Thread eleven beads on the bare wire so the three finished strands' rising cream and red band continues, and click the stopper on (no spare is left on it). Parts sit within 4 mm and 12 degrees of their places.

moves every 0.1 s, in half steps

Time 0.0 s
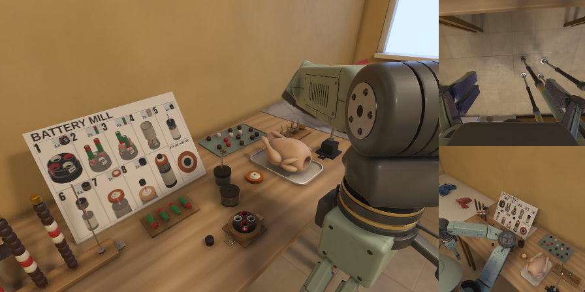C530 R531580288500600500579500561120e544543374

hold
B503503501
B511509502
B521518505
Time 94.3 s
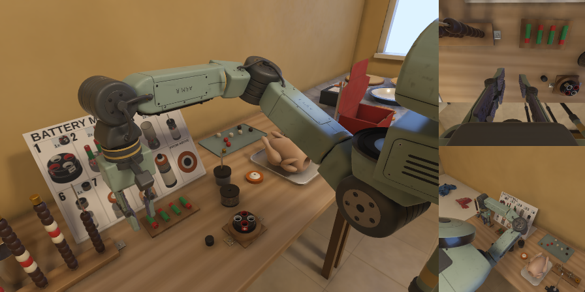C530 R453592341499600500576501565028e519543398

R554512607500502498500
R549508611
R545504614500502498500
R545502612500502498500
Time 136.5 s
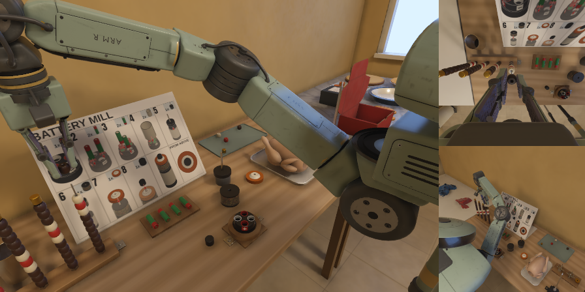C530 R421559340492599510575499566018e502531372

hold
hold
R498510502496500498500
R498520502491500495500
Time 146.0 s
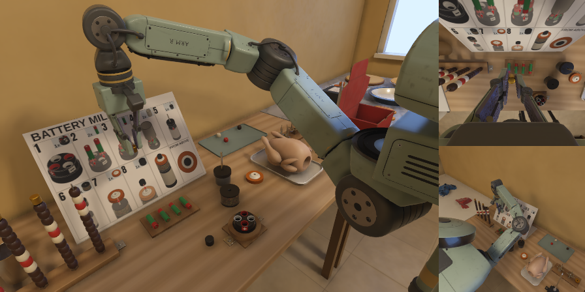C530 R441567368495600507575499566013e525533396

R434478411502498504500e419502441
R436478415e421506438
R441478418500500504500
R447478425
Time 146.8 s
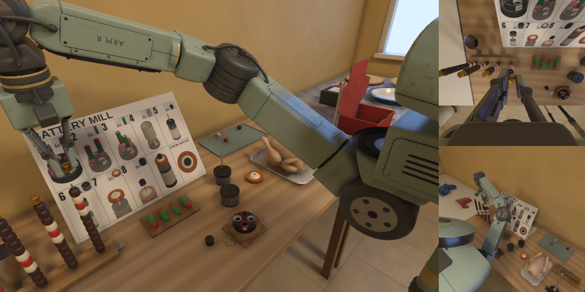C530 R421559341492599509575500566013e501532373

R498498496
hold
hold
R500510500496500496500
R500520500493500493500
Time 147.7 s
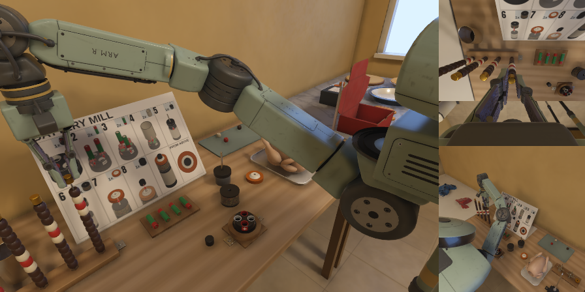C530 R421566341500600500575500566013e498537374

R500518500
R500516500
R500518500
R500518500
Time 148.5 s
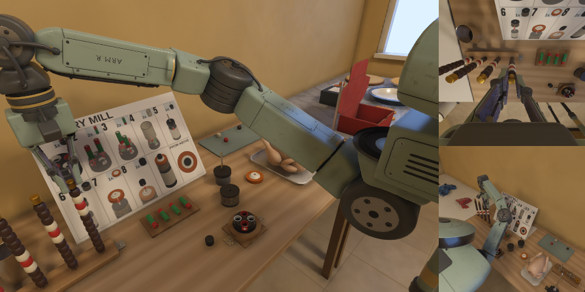C530 R421569340499600500575501566013e499538375

R498502502500500498510
R498500500500500500508
R498500500500500500500
hold
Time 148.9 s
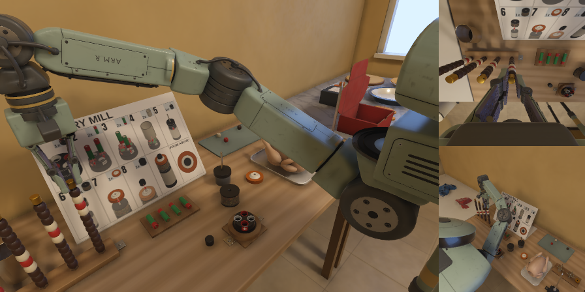C530 R421569340500600500575500566013e499538375

hold
hold
hold
hold
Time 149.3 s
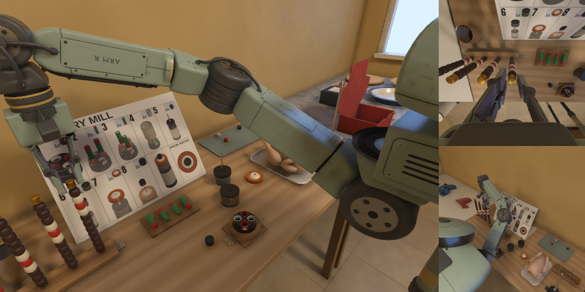C530 R421569340500600500575500566021e498538375

hold
R500490500
R500482500
R500482498
R500488498
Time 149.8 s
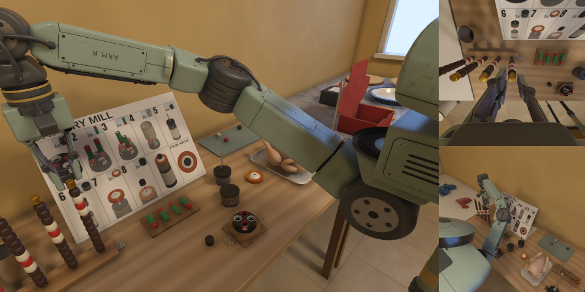C530 R421566340500600500575500566021e498537374

hold
hold
R500500500500500500479
hold
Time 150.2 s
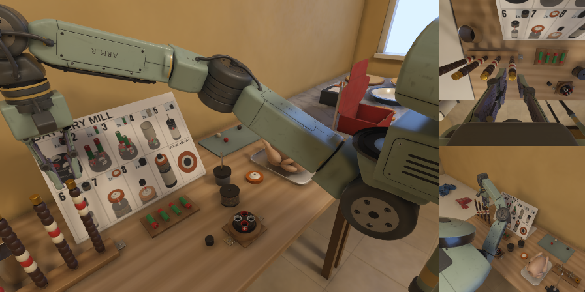C530 R421566340500600500575500566020e498537373

hold
hold
hold
hold
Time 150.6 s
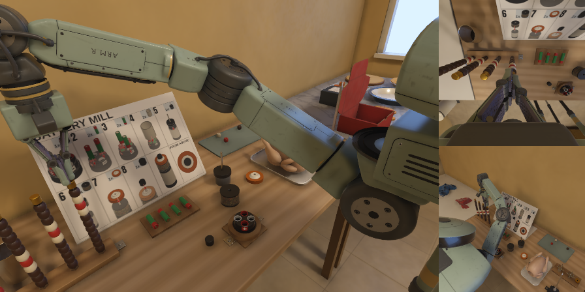C530 R421566340500600500575500566000e498537373

hold
R500508500
R500514500
R500518502
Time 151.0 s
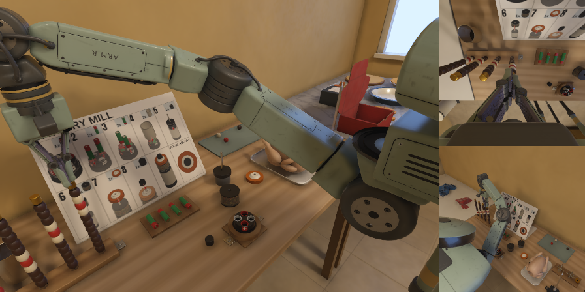C530 R421567340500600500575500566000e498537374

R500520500
R498526500
R498532500
hold
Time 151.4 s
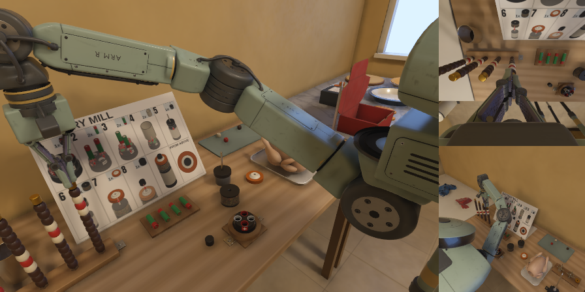C530 R421567340499600500575501566000e499538375

R496532500
hold
hold
R496522500
R496514500
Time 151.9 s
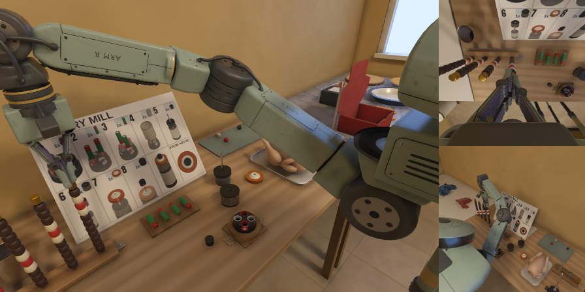C530 R421567340499600500575500566000e498538375

R498502500
R498494500500500500517
R498492500
hold
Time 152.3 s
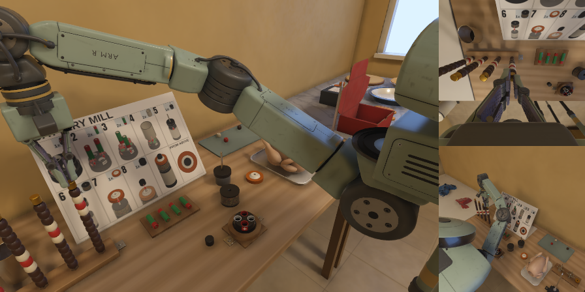C530 R420566340500600500575500566009e498537374

hold
R500500500
hold
hold
R500508500
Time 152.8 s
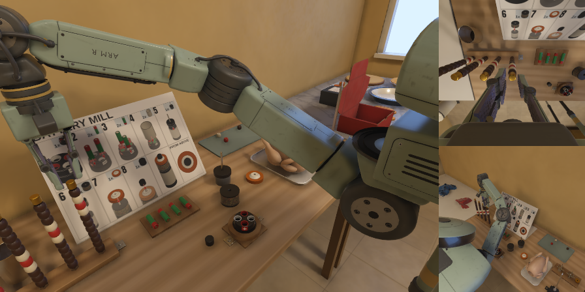C530 R421566340500600500575500566023e498537374

R500516500
R500516502
R500510502
hold
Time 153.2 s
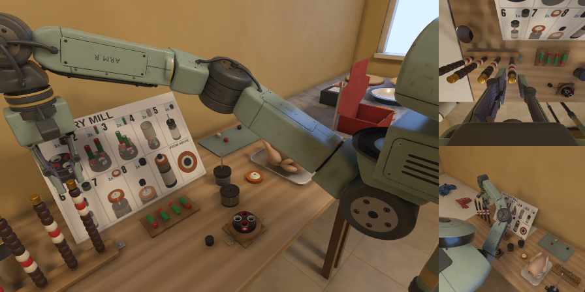C530 R421569341500600500575500566023e498538375

R500502500
R500502500500500500487
hold
hold
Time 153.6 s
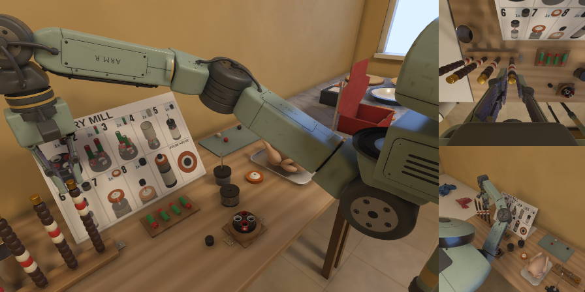C530 R421569341500600500575500566015e498538375

hold
hold
hold
R500500500500500500495
hold
hold
R500500500500500500504
hold
hold
R500498500
hold
R500496500
hold
hold
R500500500
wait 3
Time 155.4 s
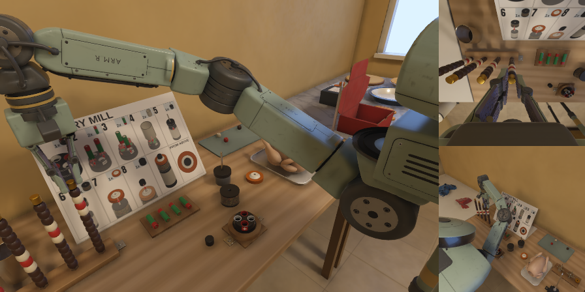C530 R421569341500600500575500566014e499538375

R500500500500500500519
hold
hold
hold
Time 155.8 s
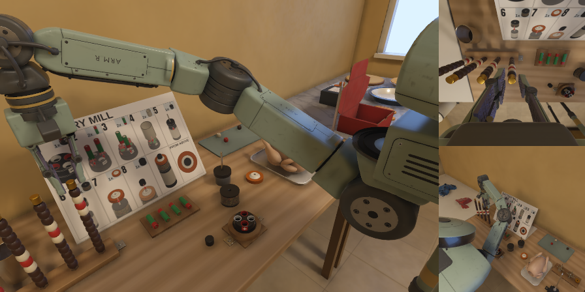C530 R421569341500600500575500566030e499538375

hold
hold
R500496500
R500484500
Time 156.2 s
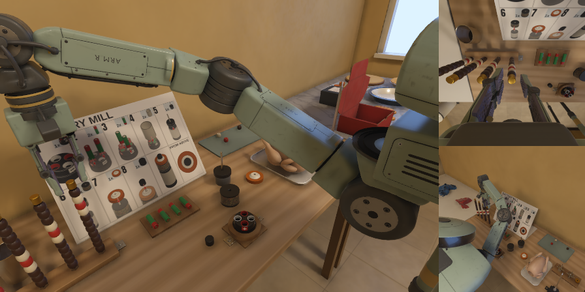C530 R421568341500600500575500566033e499538375

R504468496
R509452489
R520448478
R536460460
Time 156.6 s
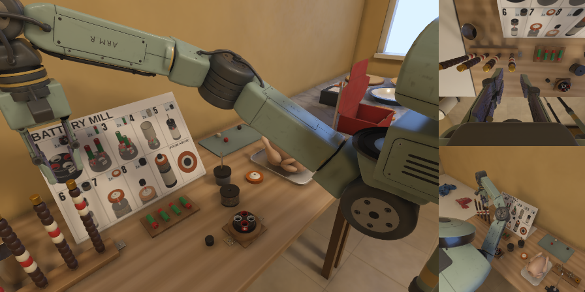C530 R423559337500600500575500566033e499534372

R548476446
R550486446
R541490455
R529494469
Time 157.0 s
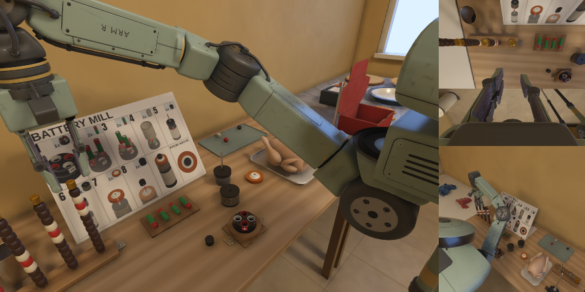C530 R433556327499600501575500566033e502531373

R516498482
hold
R502500498
hold
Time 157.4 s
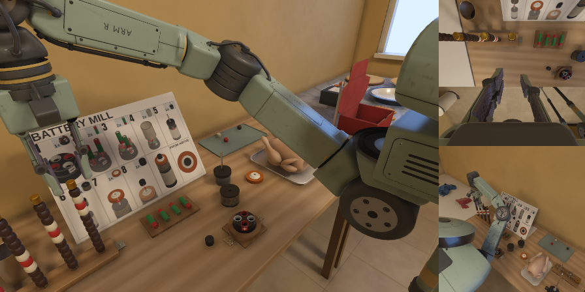C530 R434556325500600500575500566033e502530373

hold
hold
hold
hold
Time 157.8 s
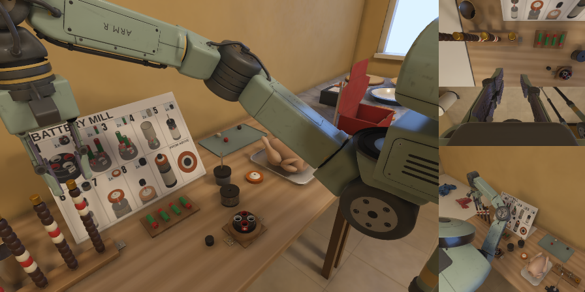C530 R434556325500600500575500566033e502530373

hold
hold
hold
hold
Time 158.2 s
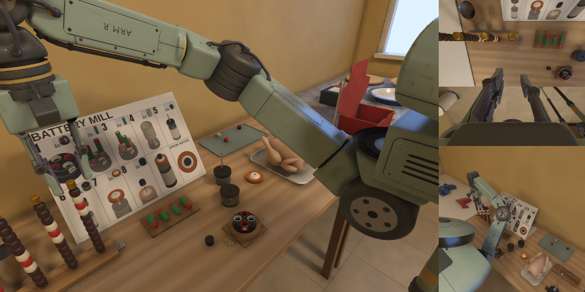C530 R434556325500600500575500566033e502530373

done
